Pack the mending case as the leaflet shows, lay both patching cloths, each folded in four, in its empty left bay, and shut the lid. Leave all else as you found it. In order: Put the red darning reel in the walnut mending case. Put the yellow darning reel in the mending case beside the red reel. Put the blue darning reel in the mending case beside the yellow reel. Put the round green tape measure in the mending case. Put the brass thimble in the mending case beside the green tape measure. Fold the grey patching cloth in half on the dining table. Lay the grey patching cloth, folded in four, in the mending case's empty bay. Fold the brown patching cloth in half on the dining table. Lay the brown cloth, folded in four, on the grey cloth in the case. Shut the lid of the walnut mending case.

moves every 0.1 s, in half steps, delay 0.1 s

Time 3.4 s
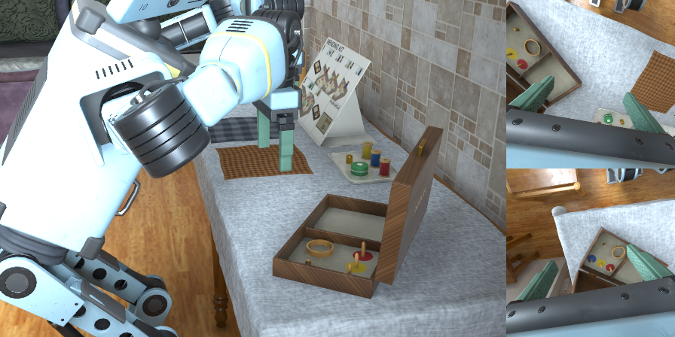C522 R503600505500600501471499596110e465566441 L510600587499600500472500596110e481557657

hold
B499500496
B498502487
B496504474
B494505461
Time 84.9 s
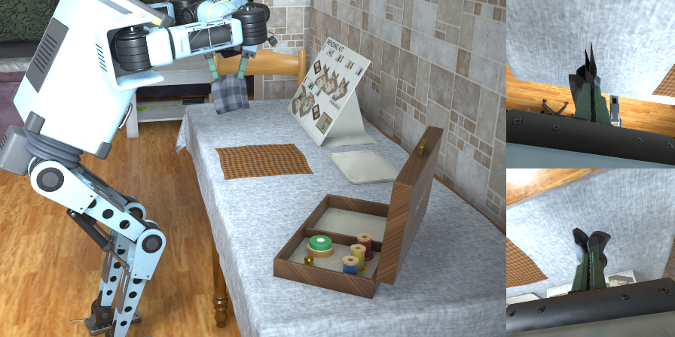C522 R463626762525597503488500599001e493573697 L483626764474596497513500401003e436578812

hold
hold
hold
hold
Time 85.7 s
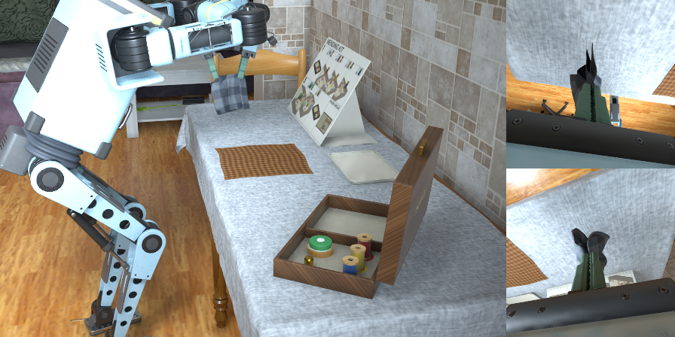C522 R463626762525597503488500599001e493573697 L483626764474596497513500401003e436578812

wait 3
B500498498
B500495495
B501492491
B501489488
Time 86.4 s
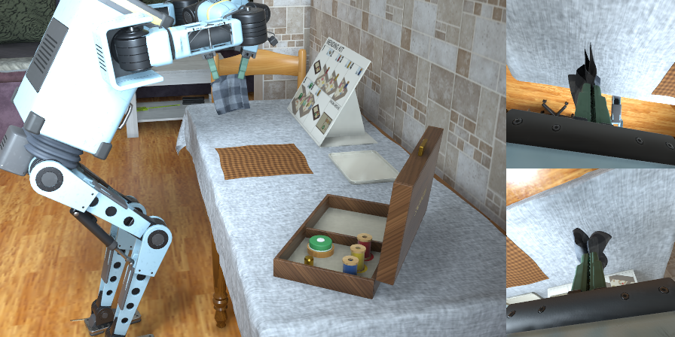C522 R463626761526597502489501599001e493573695 L484626762474596497512500401003e437578810

L501500498 B501486485
B501483482
B501480479
B501478476
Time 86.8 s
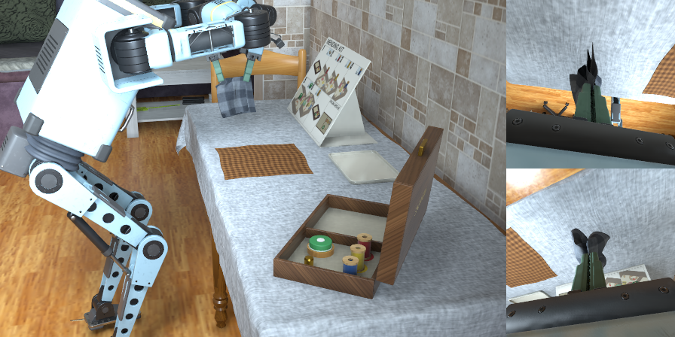C522 R468626752526597501493501600001e495573685 L489626752474596498508500400003e444578802

B501476473
B501473470
B501471468
B501469466
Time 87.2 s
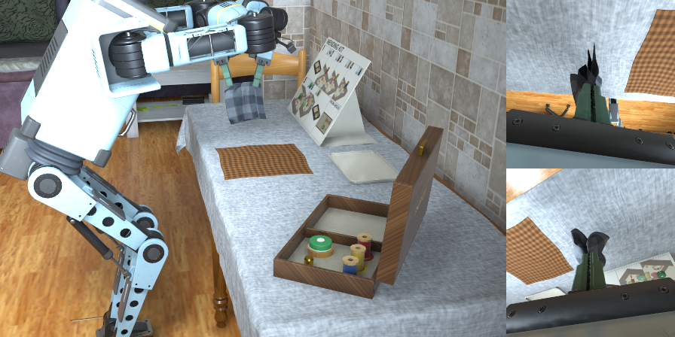C522 R476626734526597499502501600001e498573666 L497626733474596500500500400003e456578787

B501467464
B501465462
B501464461
B502463460
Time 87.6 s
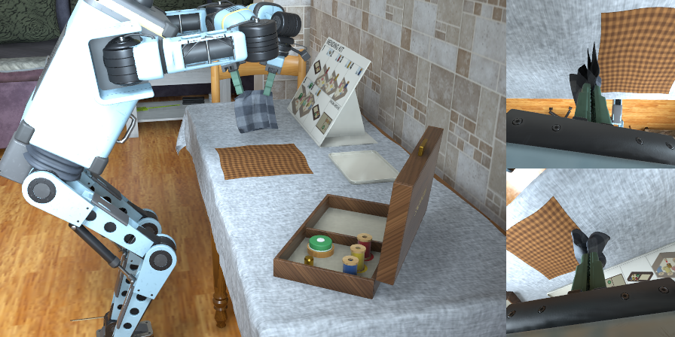C522 R485626710525597496512500599001e498573639 L505626706474596503489500401003e471577764

B502462459
B501462458
B501461457
B501461457
